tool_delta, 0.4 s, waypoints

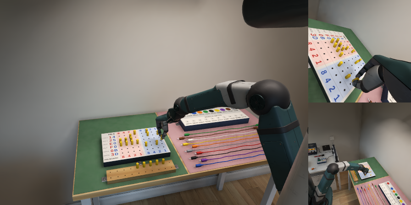R 54 607 850, 0 100 0, -54 0 84, 0, tips 15 35 124, 16 57 125, 7 45 63. Camera 692, 1 45 89, 100 -3 0

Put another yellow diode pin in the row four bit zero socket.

R493501510500499501499t501513495i502487495m500499501
